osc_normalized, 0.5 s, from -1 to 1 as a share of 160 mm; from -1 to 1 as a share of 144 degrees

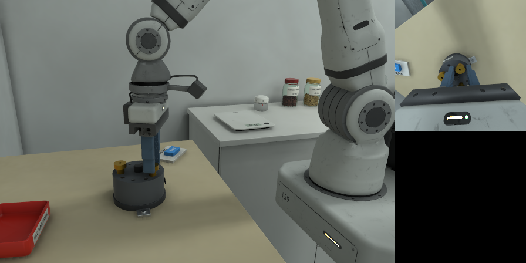R 465 -52 86, 1 0 -100, 40 92 0, 29. Base. Camera 552 519 343, -28 -90 -32, -96 29 1

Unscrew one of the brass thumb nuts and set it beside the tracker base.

[-0.004, 0.002, -0.002, 0.004, -0.001, -0.378, 0.47, 0.000, 0.000, 0.000]
